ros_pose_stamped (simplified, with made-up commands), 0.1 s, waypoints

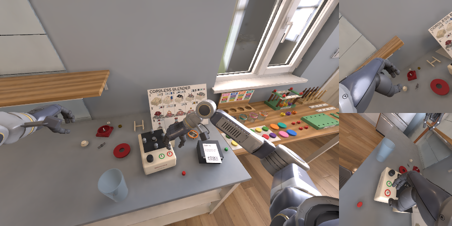R 455 -78 171, 0 1 -100, 7 100 1, 34, tips 15 22 124, 24 72 125, 6 71 125, -10 40 66, -21 39 60. L 477 321 338, 34 2 -94, -94 -8 -34, 26, tips 15 -26 125, 24 -68 126, 6 -67 125, -10 -40 66, -22 -39 60. Base. Head -7 39. Camera 119 -10 657, 76 -10 -64, -13 -99 0
right_pose: {position: {x: 0.4553, y: -0.0777, z: 0.1710}, orientation: {x: 0.033, y: 0.999, z: 0.007, w: 0.000}}
right_gripper: {position: 0.0342}
right_thumb: {thumb_x: 0.0152, thumb_y: 0.0222, thumb_z: 0.1242}
right_index: {index_x: 0.0240, index_y: 0.0715, index_z: 0.1254}
right_middle: {middle_x: 0.0064, middle_y: 0.0713, middle_z: 0.1250}
right_ring: {ring_x: -0.0096, ring_y: 0.0401, ring_z: 0.0659}
right_little: {little_x: -0.0213, little_y: 0.0391, little_z: 0.0595}
left_pose: {position: {x: 0.4775, y: 0.3211, z: 0.3375}, orientation: {x: -0.725, y: 0.666, z: -0.120, w: 0.126}}
left_gripper: {position: 0.0261}
left_thumb: {thumb_x: 0.0152, thumb_y: -0.0263, thumb_z: 0.1245}
left_index: {index_x: 0.0242, index_y: -0.0677, index_z: 0.1258}
left_middle: {middle_x: 0.0060, middle_y: -0.0670, middle_z: 0.1253}
left_ring: {ring_x: -0.0098, ring_y: -0.0402, ring_z: 0.0661}
left_little: {little_x: -0.0215, little_y: -0.0388, little_z: 0.0598}
base: {forward: 0.0000, left: 0.0000, turn_left: 0.000}
head: {pan: -0.126, tilt: 0.689}

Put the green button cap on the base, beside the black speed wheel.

right_pose: {position: {x: 0.4569, y: -0.1383, z: 0.1656}, orientation: {x: 0.104, y: 0.994, z: 0.022, w: 0.002}}
right_gripper: {position: 0.0345}
right_thumb: {thumb_x: 0.0153, thumb_y: 0.0219, thumb_z: 0.1242}
right_index: {index_x: 0.0240, index_y: 0.0717, index_z: 0.1254}
right_middle: {middle_x: 0.0065, middle_y: 0.0715, middle_z: 0.1250}
right_ring: {ring_x: -0.0096, ring_y: 0.0402, ring_z: 0.0657}
right_little: {little_x: -0.0211, little_y: 0.0393, little_z: 0.0593}
left_pose: {position: {x: 0.4767, y: 0.3218, z: 0.3371}, orientation: {x: -0.725, y: 0.666, z: -0.120, w: 0.126}}
left_gripper: {position: 0.0269}
left_thumb: {thumb_x: 0.0151, thumb_y: -0.0263, thumb_z: 0.1245}
left_index: {index_x: 0.0242, index_y: -0.0681, index_z: 0.1258}
left_middle: {middle_x: 0.0059, middle_y: -0.0668, middle_z: 0.1253}
left_ring: {ring_x: -0.0098, ring_y: -0.0400, ring_z: 0.0660}
left_little: {little_x: -0.0211, little_y: -0.0393, little_z: 0.0595}
base: {forward: 0.0000, left: 0.0001, turn_left: 0.000}
head: {pan: -0.124, tilt: 0.689}
